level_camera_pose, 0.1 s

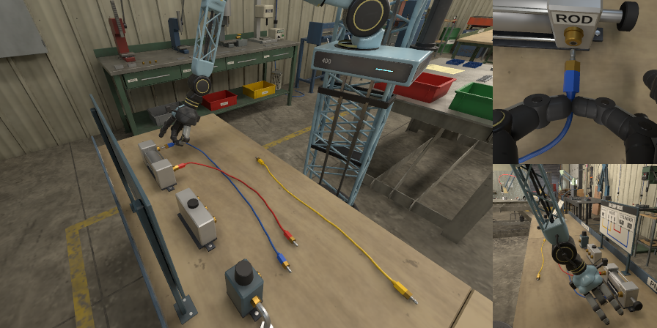R -323 534 875, -45 83 -32, -59 0 81, 0, tips 0 -15 159, 30 88 179, 0 5 162, -30 88 179. Base. Camera 1439, 0 60 80, 100 1 0
R419634469455583468441500581000t500500500i500500500m500500500r500500500 B500500500

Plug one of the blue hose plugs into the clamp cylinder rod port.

R419634468455583468441500581001t500514491i500501500m500477484r500501500
